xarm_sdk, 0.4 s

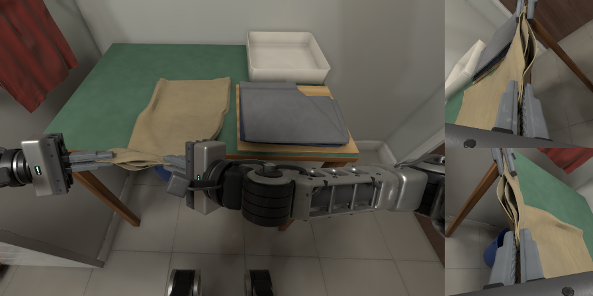R 327 101 894, 51 76 -41, 65 -3 76, 5. L 348 240 877, 30 -92 -24, -55 4 -83, 5. Base. Head 0 53. Camera 115 0 1220, 61 0 -79, 0 -100 0
right.set_servo_cartesian([326.8, 100.6, 894.2, 118.1, -30.1, 130.8])
right.set_gripper_position(41)
left.set_servo_cartesian([348.1, 240.3, 876.7, -106.1, -29.8, -154.0])
left.set_gripper_position(39)
base.move(0.0, 0.0, 0.0)
head.move(0.0, 52.6)

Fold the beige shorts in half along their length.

right.set_servo_cartesian([316.1, 103.4, 919.1, 125.0, -35.3, 127.2])
right.set_gripper_position(0)
left.set_servo_cartesian([333.3, 244.2, 907.5, -111.4, -39.9, -151.1])
left.set_gripper_position(34)
base.move(0.2, 0.0, 0.0)
head.move(0.1, 52.5)
